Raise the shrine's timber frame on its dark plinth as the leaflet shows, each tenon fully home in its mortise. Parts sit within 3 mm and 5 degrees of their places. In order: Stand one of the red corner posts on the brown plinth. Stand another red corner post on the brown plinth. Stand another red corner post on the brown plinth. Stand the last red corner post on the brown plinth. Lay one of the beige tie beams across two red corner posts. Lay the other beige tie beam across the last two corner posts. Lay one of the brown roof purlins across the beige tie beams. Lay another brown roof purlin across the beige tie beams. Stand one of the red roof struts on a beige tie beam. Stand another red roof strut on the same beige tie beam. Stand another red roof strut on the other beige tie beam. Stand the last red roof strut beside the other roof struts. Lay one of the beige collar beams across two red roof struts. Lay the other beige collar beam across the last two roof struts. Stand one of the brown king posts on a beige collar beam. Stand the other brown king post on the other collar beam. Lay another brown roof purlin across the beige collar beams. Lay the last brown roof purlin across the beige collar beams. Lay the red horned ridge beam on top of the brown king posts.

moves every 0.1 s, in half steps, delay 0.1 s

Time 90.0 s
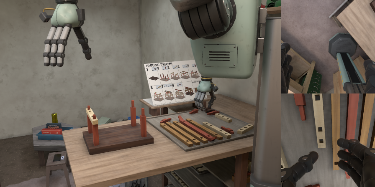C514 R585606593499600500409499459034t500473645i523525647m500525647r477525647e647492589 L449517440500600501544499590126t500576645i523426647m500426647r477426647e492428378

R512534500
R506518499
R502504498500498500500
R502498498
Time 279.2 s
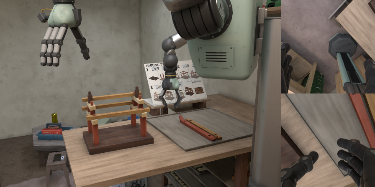C514 R541599584500600500600500499034t500473645i523525647m500525647r477525646e601491605 L446517441500600501548499588126t500576645i523426647m500426647r477426647e488427378

R598524510500466502500e606522478
R602520511500468500500
R604516511500470500500
R600516509500474500500
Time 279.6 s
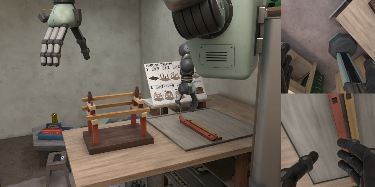C514 R562604587499600500597501523034t500473645i523525647m500525647r477525646e625494599 L447517441500600501548499588126t500576645i523426647m500426647r477426647e487427378

R591522509502478500500
R574528506502482500500
R556538504500486500500
R535542503500492500500
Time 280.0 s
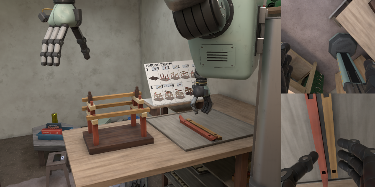C514 R579611588499600501593501536034t500473645i523525647m500525647r477525646e638494592 L447517441500600501548499588126t500576645i523426647m500426647r477426647e487427378

R516536501
R506528499
R502514498
hold
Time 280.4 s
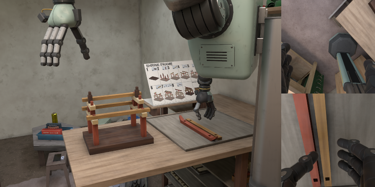C514 R581618589499600501593500538034t500473645i523525647m500525647r477525646e636494593 L446517442500600501548500588126t500576645i523426647m500426647r477426647e487427378

hold
hold
hold
R500498498
